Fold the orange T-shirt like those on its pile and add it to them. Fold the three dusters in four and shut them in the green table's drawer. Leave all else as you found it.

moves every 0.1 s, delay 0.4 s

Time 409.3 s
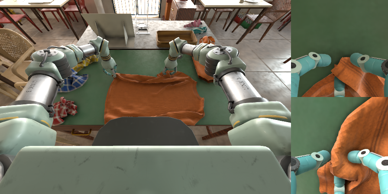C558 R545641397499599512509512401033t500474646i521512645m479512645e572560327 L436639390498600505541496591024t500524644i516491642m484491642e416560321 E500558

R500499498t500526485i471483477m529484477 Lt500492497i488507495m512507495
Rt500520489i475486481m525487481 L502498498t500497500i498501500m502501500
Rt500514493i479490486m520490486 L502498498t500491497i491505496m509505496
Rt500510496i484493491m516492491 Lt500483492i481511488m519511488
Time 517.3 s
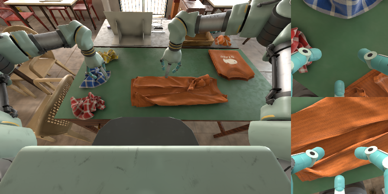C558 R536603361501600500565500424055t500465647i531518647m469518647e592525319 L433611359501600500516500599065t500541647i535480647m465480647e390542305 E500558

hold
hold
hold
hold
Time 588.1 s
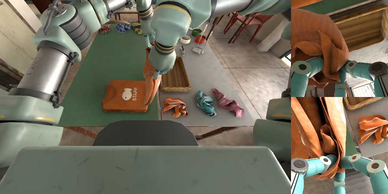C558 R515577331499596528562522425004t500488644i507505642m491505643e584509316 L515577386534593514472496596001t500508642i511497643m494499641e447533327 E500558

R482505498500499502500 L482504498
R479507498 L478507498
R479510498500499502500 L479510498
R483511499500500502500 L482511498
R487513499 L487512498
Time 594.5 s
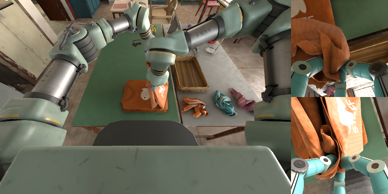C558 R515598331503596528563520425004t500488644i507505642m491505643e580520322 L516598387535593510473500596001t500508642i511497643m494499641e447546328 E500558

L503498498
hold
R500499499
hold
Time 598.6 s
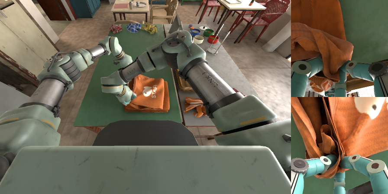C558 R475636331517595527564510423004t500488644i507505642m491505643e527548324 L479632387546589503475509596001t500508642i511497643m494499641e421568322 E500558

L500500498
hold
hold
hold
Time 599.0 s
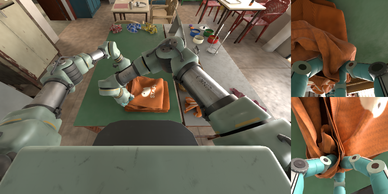C558 R473639331518594528564510423004t500488644i507505642m491505643e524551323 L477636387547588503476510596001t500508642i511497643m494499641e421570321 E500558

hold
hold
hold
R502499498
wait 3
R501498499
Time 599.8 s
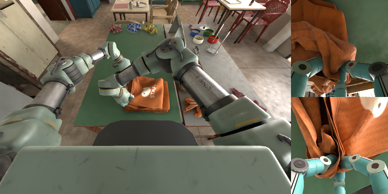C558 R473639331518594528563510423004t500488644i507505642m491505643e524551323 L477636387547588502476510596001t500508642i511497643m494499641e421571321 E500558

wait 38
R500501498 L500501498
R499503498 L499504498500500499500
R498507498501500501500 L497508498
R498509499 L495511499499500498500
R497511498501499502500 L494513499499500498500
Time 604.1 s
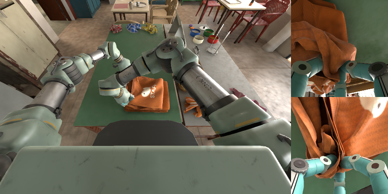C558 R473639331518594528563510423004t500488644i507505642m491505643e524551323 L477636387547588503476510596001t500508642i511497643m494499641e421571321 E500558

R497512498501499502500 L493514499499500497500
R497512498501499502500 L493514498
R497512498502500502500 L494514498500500498500
R497512499502500502500 L494514498500500498500
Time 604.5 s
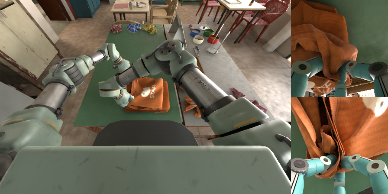C558 R472641331518594528563511423004t500488644i507505642m491505643e523552323 L475639387548588502476511596001t500508642i511497643m494499641e422572321 E500558

R497512498 L494514498500500497500
R497510498501500502500 L495512498
R498508498 L496509497
L498504498
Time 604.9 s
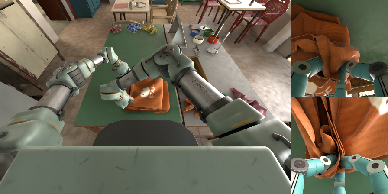C558 R471646331516594530564514424004t500488644i507505642m491505643e523556322 L473644387551586501476513596001t500508642i511497643m494499641e423575320 E500558

hold
hold
hold
hold
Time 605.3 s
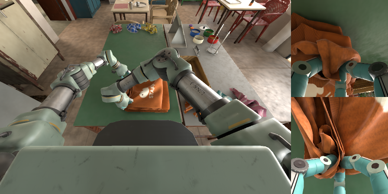C558 R469649331514594531563515424004t500488644i507505642m491505643e522559322 L471649387553585501477513596001t500508642i511497643m494499641e425578320 E500558

hold
L501498497
hold
hold
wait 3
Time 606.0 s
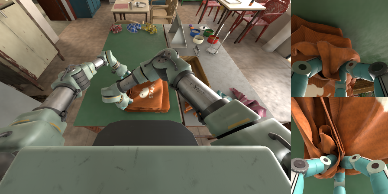C558 R469649331514594531563516424004t500488644i507505642m491505643e522560322 L471649387553585501477513596001t500508642i511497643m494499641e426579320 E500558

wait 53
Rt500520488i479487483m523487482 Lt500482488i472513479m523511481
R501500499t500516492i484489488m519489487 Lt500493497i484506492m511504494
Rt500514493i486491490m516491489 Lt500507503i501497502m494494503
Rt500505497i496496497m506496496 Lt500511504i506494503m489491505
Rt500496501i506502502m496503501 L500499497t500512504i507493503m488490505
Rt500494502i510504504m492504503
Rt500494502i510505504m491505503 Lt500502500i503498501m497498501
Rt500495502i509504503m492504503 L501498497
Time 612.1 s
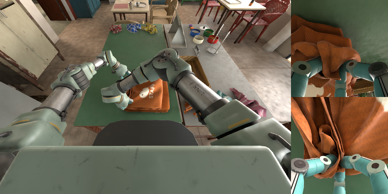C558 R469650331514594531563516424005t500487645i507505643m491505644e522560322 L471649387553585501477513596005t500511644i511495644m492497643e425579320 E500558

Rt500493501i506503501m491505502 Lt500502500i502499500m498499500
R500500499t500493501i503502500m496502501 Lt500503500
Rm499500500
Rt500497500 Lt500501500
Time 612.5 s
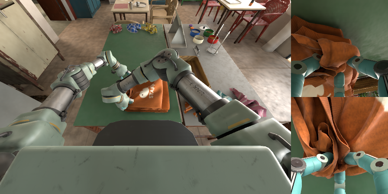C558 R469650331514594531563516424021t500481646i516509646m484510646e522560322 L471649387553585501477513596024t500520647i517490647m482489647e425579320 E500558

Rt500495500i502502500m498501500 Lt500503500i504498500m497499500
Rt500496499m498501499 L500499497t500503500
Ri502501500 Li503498500
Ri502501500m498501500 Li501499500
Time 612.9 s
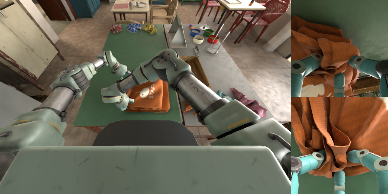C558 R469650331514594531563516424032t500474647i520511647m479512647e522560322 L471649387553585501477513596028t500523647i519489646m481488647e425579320 E500558

R500499499500499502500t500497500i504502500m496502500 L500498498500500502500t500504500i504497500m496498500
R499499499500499505500t500500501i503501500m497502500 L498498498500500505500t500501500i501499500m499499500
R497500498500499507500t500498500i505503500m495503500 L496499498500500508500t500506500i506496500m494496500
R496501498500499508500t500501500i502501500m498501500 L494499498500500510500t500502500i502499500m499499500
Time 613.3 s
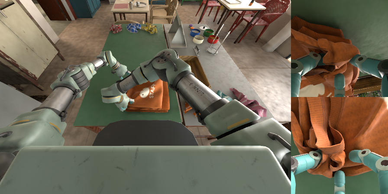C558 R469650331514594531563516424037t500470646i522513647m478513646e522560322 L471650387553585501477513596034t500525647i522488646m478488647e425579320 E500558

R494501498500499509500t500496500i505503500m494503500 L492500499500500511500t500507500i507496500m494496500
R492501498500498509500t500499500i501500500m499501500 L490500499500500512500t500502500i502499500m499499500
R490501498500498510500t500496500i504502500m495502500 L488500498501500513500t500505500i505497500m495497500
R487501497499498511500t500499500i501500500m499500500 L486499498502500514500t500501500i501500500m499500500
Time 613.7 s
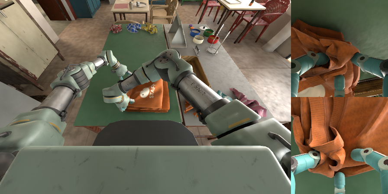C558 R468650331509595531563519425044t500469647i526515647m475515646e524561322 L469650387548588501476512596042t500529647i525485646m475485647e426578320 E500558

R485500498498498512500t500497500i503502500m496502500 L484498498502500514500t500504500i504498500m496498500
R484500498498498512500 L482499499502499515500
R483499498498498512500t500498500i502502500 L480498499502499514500t500502500i502499500
R482499497498498511500 L480498499503499512500
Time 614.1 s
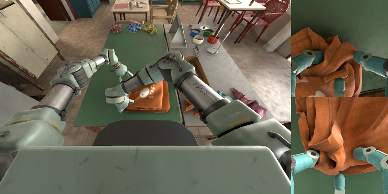C558 R465651331498595531562525426051t500466647i529517647m471517646e527563323 L465651388536593501475509596051t500534647i529483646m471483647e426575321 E500558

R481498497498499510500i499500499 L479497499503500509500
R480497497497499509500t500499500 L479495500503500507500
R482496496497499508500i496499499 L481494501503500506500
R487495496497499507500t500499500 L485493501t500501500i501500500
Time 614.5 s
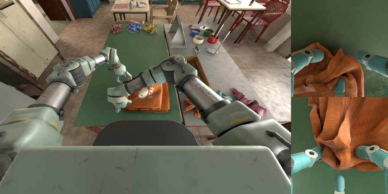C558 R459651330486595528560531426058t500464647i534519647m468518647e531567324 L459651388521598503473503596057t500537647i532482646m468482647e424572322 E500558

R494491494498499504500i495500500 L491490500502500503500i501499500
R501486491499499501500t500499500i497500500m499501500 L496486500502500502500
R507479487499500498500i499500500 L498480500503500501500t500501500i501499500m499499499
R512473483499500497500i501500500 L498475500503500501500
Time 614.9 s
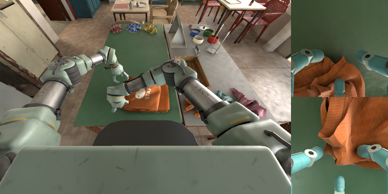C558 R453651329476594525558534426060t500463647i535519646m468518647e531570323 L452650389513599506473497596057t500537647i532482646m468481647e421570321 E500558

R518467480499500496500t500499500i502501500m499501500 L498469500503499500500t500501500i501499500m498499500
R523461476499500496500i502500500m499500500 L499464500503500500500i501500500
R529456473498500496500t500499500i502501500m499501500 L500459501t500501500i501499500
R533451470498501496500t500499500 L501456500502500500500t500501500
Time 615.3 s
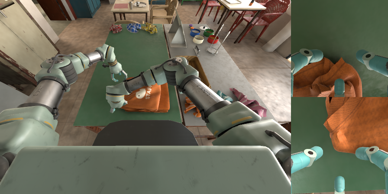C558 R452646326475594523558533426059t500462647i531519646m467519647e532568324 L450646389511599509473494596059t500538647i533481646m468481647e418567321 E500558

R534452471 L501457500502500500500
R532458474499500497500 L501462500
R524470481 L501473500502500500500
L500484499
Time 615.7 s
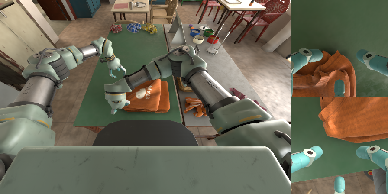C558 R460634319479595522559530425061t500461647i533519646m466520647e535559326 L449635390511599512473491596062t500539647i534480646m466480647e414561320 E500558

hold
hold
hold
hold
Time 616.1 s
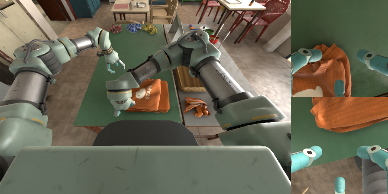C558 R469621312482596521560528425062t500461647i534520646m466520647e540548328 L449624391510598514473489596062t500539647i534480646m466480647e411554320 E500558

R510496499499502500500
R520493500498504500500
R535490503496506501500
R546488504494508501500
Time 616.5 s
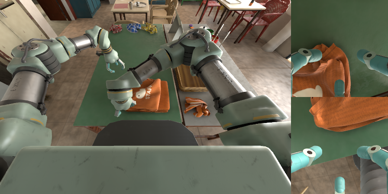C558 R470621311482596521560527425062t500461647i534520646m466520647e541546328 L449623391511598514472489595062t500539647i534480646m466480647e410553320 E500558

R554487506493509501500
R556487507493509501500
R556489508493509502500
R555491508493509502500 L501499498
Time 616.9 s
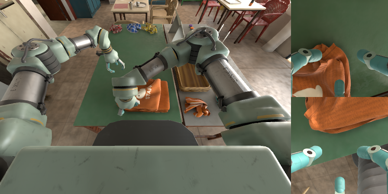C558 R477619312483597519557525422062t500461647i534520646m466520647e547546329 L449623391511598515472489595062t500539647i534480646m466480647e411553320 E500558

R555494509493509501500e567497486
R555496509494509500500e563498482
R555498511495508500500e560497479
R555500511496508499500
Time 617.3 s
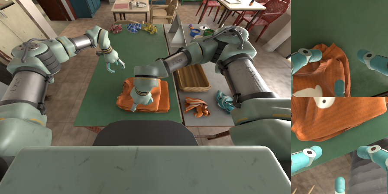C558 R494615315483598513548520414063t500461647i534520646m466520647e567545329 L449623391511598514473489596062t500539647i534480646m466480647e410553320 E500558

R555499513496508499500
R555500513496507499500
R554501515496507499500
R554501516496507499500
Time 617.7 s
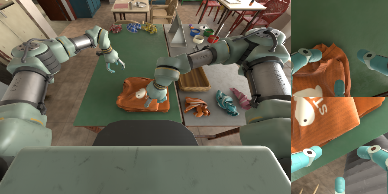C558 R512614318483598508539514409063t500461647i534520646m466520647e588544324 L449623391510598514473489596062t500539647i534480646m466480647e410553320 E500558

R554502518497507499500
R554503518497508499500
R553504519497508499500
R552505519496507499500
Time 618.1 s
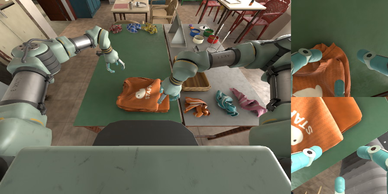C558 R532615324484599504531509405063t500461647i534520646m466520647e609544313 L449623391510598515473489596062t500539647i534480646m466480647e410553320 E500558

R544505517497506499500
R535505514498505499500
R521503508
hold
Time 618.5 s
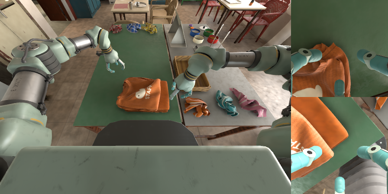C558 R547616330485599502523505403063t500461647i534520646m466520647e619544305 L449623391510598514473489596062t500539647i534480646m466480647e410553320 E500558

hold
hold
R499498499500500500500
hold
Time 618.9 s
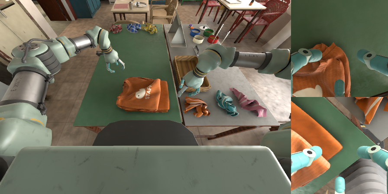C558 R558618335486599500518503402063t500461647i534520646m466520647e625545299 L448623391510598514473489596062t500539647i534480646m466480647e410553320 E500558

hold
R500499499
B500496500
B500486500
B500472500
B501459500
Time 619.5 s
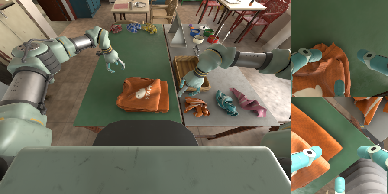C558 R558618335486599500518503402063t500461647i534520646m466520647e625545298 L449623391510598514473489596062t500539647i534480646m466480647e410553320 E500558

B501450499
B500447499
B500449500
B501457500
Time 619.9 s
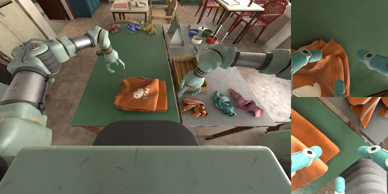C558 R560618335487599500518503402063t500461647i534520646m466520647e626545298 L450623391511598514472489595062t500539647i534480646m466480647e411553320 E500558

B501470500
B500486500
hold
hold
